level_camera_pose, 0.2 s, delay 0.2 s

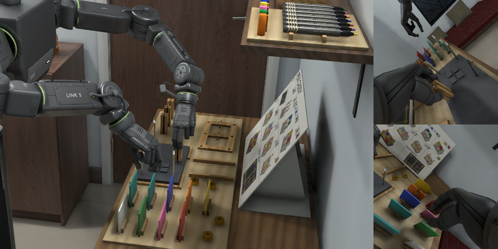R -75 707 1201, 0 100 0, 99 0 -14, 18, tips 13 24 105, 20 55 106, 5 55 105, -8 34 56, -18 32 50. L 7 778 1457, 0 100 -2, 11 2 99, 16, tips 13 -26 104, 20 -55 105, 5 -56 105, -8 -35 47, -18 -35 43. Base. Camera 868, 2 44 90, 100 -4 0
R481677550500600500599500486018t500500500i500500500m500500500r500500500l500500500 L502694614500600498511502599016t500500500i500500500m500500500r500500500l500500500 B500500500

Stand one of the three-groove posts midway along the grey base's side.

R481677550500600500599500486019 L502698615500600498511502599021t500502500i500498500m500497500r500501500
